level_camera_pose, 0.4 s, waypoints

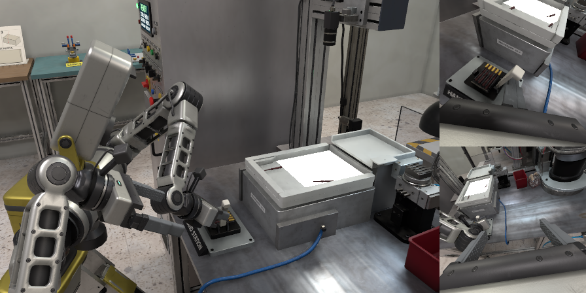R -108 408 591, 76 56 34, 40 0 -91, 110. L -4 612 863, 62 59 51, 64 0 -77, 0. Base. Camera 701, -1 43 90, 100 2 0
R473602398576556534540500409110 L499653466562559551564500423000 B500500500

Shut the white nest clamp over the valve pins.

L494652481562559552564500423000
